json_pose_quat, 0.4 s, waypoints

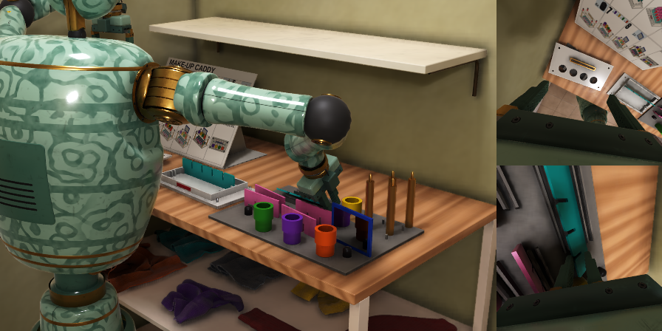R 431 -446 36, 48 -16 -86, 82 -27 50, 21. L 575 312 320, 0 0 -100, 0 -100 0, 110. Base. Camera -1055 -1008 685, 83 45 -33, 47 -88 -1
{"right": {"position": [0.431, -0.446, 0.036], "rotation": [0.212, 0.782, 0.565, 0.153], "gripper": 0.021}, "left": {"position": [0.575, 0.312, 0.320], "rotation": [0.000, 1.000, 0.001, -0.001], "gripper": 0.110}, "base": [0.000, 0.000, 0.000]}

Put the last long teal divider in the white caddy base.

{"right": {"position": [0.437, -0.448, 0.041], "rotation": [0.206, 0.784, 0.565, 0.155]}, "left": {"position": [0.575, 0.312, 0.321], "rotation": [0.000, 1.000, 0.005, -0.002]}}
